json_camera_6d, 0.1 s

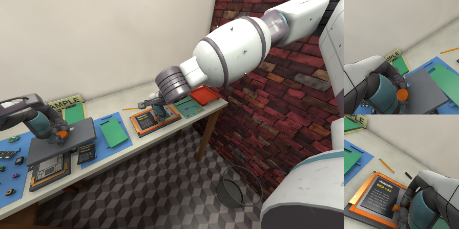R -63 11 561, 1 71 70, -42 -63 65, 0, tips 24 46 133, 27 69 135, 9 56 79. L -360 63 378, 1 69 72, 53 61 -59, 27, tips 22 -35 153, 34 -82 154, 9 -83 154. Base. Camera 429, 0 -71 -70
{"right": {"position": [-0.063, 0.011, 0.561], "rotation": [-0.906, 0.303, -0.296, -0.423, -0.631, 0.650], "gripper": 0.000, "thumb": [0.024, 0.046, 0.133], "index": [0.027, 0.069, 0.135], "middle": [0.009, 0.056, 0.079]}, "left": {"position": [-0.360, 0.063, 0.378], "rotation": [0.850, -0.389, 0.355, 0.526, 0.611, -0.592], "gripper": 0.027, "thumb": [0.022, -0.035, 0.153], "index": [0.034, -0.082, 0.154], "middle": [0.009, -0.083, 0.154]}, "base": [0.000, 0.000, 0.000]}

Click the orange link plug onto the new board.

{"right": {"position": [-0.062, 0.014, 0.563], "rotation": [-0.910, 0.297, -0.290, -0.415, -0.633, 0.653], "gripper": 0.000, "thumb": [0.024, 0.052, 0.130], "index": [0.029, 0.064, 0.133], "middle": [0.009, 0.056, 0.079]}, "left": {"position": [-0.360, 0.063, 0.378], "rotation": [0.850, -0.388, 0.355, 0.526, 0.611, -0.592], "gripper": 0.012, "thumb": [0.023, -0.045, 0.151], "index": [0.033, -0.077, 0.153], "middle": [0.009, -0.078, 0.154]}, "base": [0.000, 0.000, 0.000]}
